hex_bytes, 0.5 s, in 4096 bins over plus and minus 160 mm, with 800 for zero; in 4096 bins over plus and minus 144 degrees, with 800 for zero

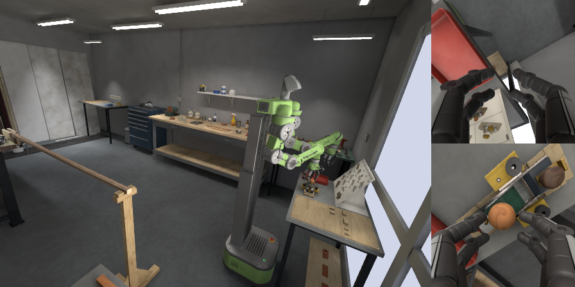R 819 694 1361, 0 100 0, -91 0 -41, 46, tips 18 -31 147, 18 31 147, -18 30 147, -18 -30 147. L 1081 631 1581, -1 100 0, 89 1 46, 26, tips 18 21 146, 18 -21 147, -18 -21 147, -18 21 147. Base. Camera 766, 3 32 95, 100 -8 0

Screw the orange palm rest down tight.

8768C88017FE7FE492A2B800800800800800800800800800800800800800800800800800800CC2800800800800800800800800800800800800800800800
